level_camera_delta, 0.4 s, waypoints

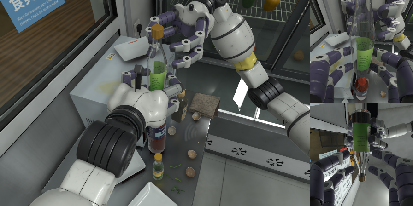R 27 358 518, -55 10 -83, 83 0 -56, 68, tips 30 -48 234, 29 45 234, -29 36 232, -29 -37 233. L 1 457 476, 26 37 89, 96 0 -28, 50, tips 29 39 233, 29 -37 234, -29 -39 234, -29 39 234. Camera 871, 0 76 65, 100 0 0

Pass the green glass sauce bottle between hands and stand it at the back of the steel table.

R537497556500500500543t500481500i500523500m500531502r500470501 L445517472500495500486t500482495i500532489m500533489r500466489
